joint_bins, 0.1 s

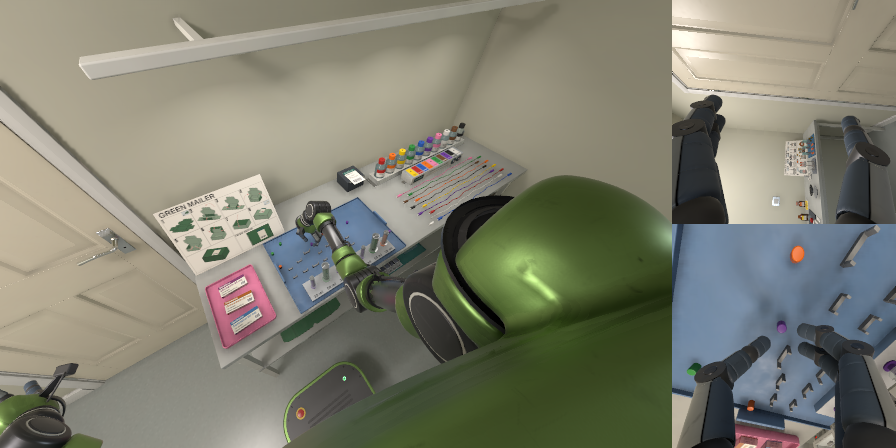R joints 8 22 70 26 -66 132, 638 -258 52, -6 -4 -100, -81 -58 7, 29, tips 0 -24 145, 12 23 147, -12 23 146. L joints 35 -12 143 0 -80 0, 467 483 388, 83 56 0, 0 0 -100, 126, tips 0 75 145, 12 -74 147, -12 -74 147. Torso joints 750. Base. Head -33 52. Camera 97 -41 899, 52 -34 -78, -55 -84 0

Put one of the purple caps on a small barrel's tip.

128 129 125 129 130 127 14 128 128 128 128 128 128 128 128 128 128 128 128 128 128 128 255 128 128 128 128 128 128 128 128 128 128 128 128 128 128 128
